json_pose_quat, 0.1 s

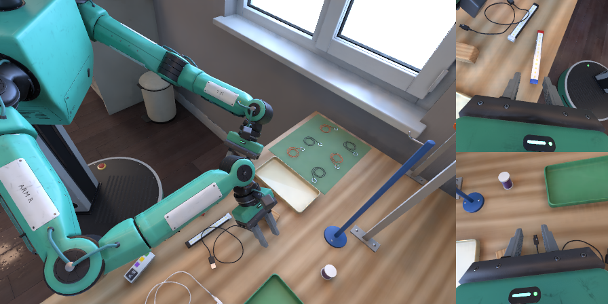R 714 -449 47, 45 -51 -74, -75 -66 0, 37. L 624 -240 44, -39 -56 -73, -82 57 0, 44. Camera 558 -693 691, 7 64 -77, 100 -4 5
{"right": {"position": [0.714, -0.449, 0.047], "rotation": [0.150, 0.851, -0.382, 0.329], "gripper": 0.037}, "left": {"position": [0.624, -0.240, 0.044], "rotation": [0.325, 0.431, -0.824, 0.173], "gripper": 0.044}}

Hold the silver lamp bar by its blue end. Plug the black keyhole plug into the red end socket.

{"right": {"position": [0.714, -0.449, 0.045], "rotation": [0.148, 0.851, -0.381, 0.329]}, "left": {"position": [0.624, -0.240, 0.043], "rotation": [0.323, 0.432, -0.824, 0.174]}}
